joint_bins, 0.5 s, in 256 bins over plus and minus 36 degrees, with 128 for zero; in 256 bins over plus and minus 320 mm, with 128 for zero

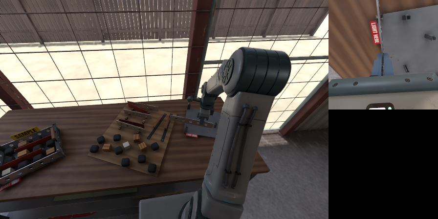R joints 25 24 8 111 -4 45 -81, 498 -144 987, 0 0 -100, 92 -40 0, 2. Torso joints 547. Base. Camera 6 139 1565, 73 -10 -68, -13 -99 0

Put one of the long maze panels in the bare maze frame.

169 135 124 123 129 126 72 1 128 128 128 128
